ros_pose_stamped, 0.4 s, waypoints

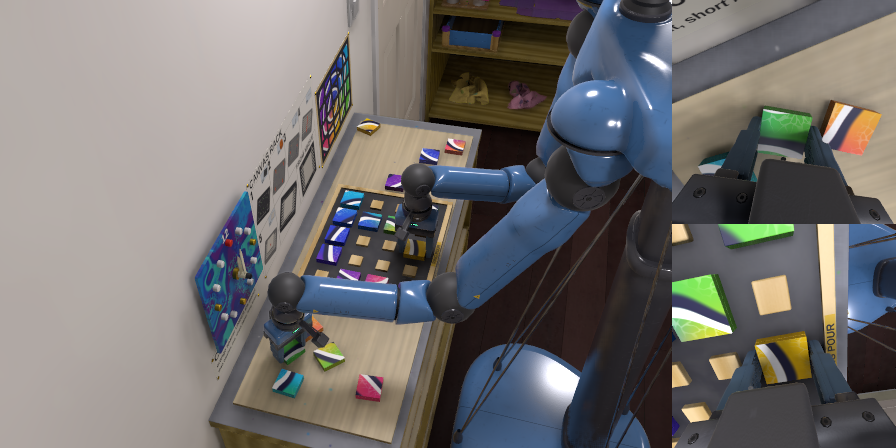R 394 -35 33, 0 0 -100, -100 -1 0, 56. L 598 318 25, 12 -7 -99, -52 -85 0, 51. Base. Camera 162 1114 1299, 25 -66 -71, -95 -30 -6
right_pose: {position: {x: 0.3942, y: -0.0346, z: 0.0331}, orientation: {x: 0.710, y: -0.704, z: -0.001, w: 0.001}}
right_gripper: {position: 0.0564}
left_pose: {position: {x: 0.5984, y: 0.3179, z: 0.0247}, orientation: {x: 0.961, y: -0.269, z: 0.066, w: 0.019}}
left_gripper: {position: 0.0506}
base: {forward: 0.0000, left: 0.0000, turn_left: 0.000}

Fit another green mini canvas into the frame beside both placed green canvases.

right_pose: {position: {x: 0.3936, y: -0.0350, z: 0.0481}, orientation: {x: 0.710, y: -0.704, z: -0.001, w: 0.000}}
left_pose: {position: {x: 0.5976, y: 0.3176, z: 0.0405}, orientation: {x: 0.961, y: -0.269, z: 0.066, w: 0.019}}
left_gripper: {position: 0.0446}
base: {forward: 0.0000, left: 0.0001, turn_left: 0.000}
